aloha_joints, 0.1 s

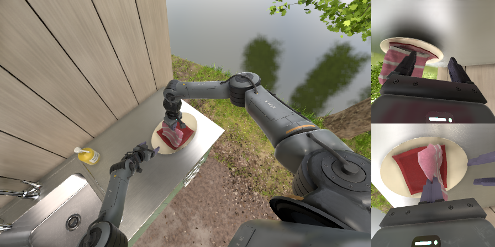R joints 67 41 -90 69 -67 -6 117, 539 -305 151, 1 9 -100, 2 100 9, 4. L joints 53 -10 -97 23 -21 14 52, 579 -148 71, 26 -66 -71, 93 36 0, 81. Torso joints 709. Base. Camera 205 -49 916, 34 -37 -87, -74 -67 0
[0.922, -0.177, -1.688, 0.408, -0.360, 0.246, 0.915, 0.86, 1.178, 0.715, -1.570, 1.206, -1.171, -0.104, 2.045, 0.04, 0.709, 0.000, 0.000, 0.000]

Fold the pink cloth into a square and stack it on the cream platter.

[0.921, -0.177, -1.687, 0.408, -0.360, 0.245, 0.914, 0.86, 1.229, 0.702, -1.610, 1.317, -1.206, -0.126, 2.177, 0.06, 0.709, 0.000, 0.000, 0.000]
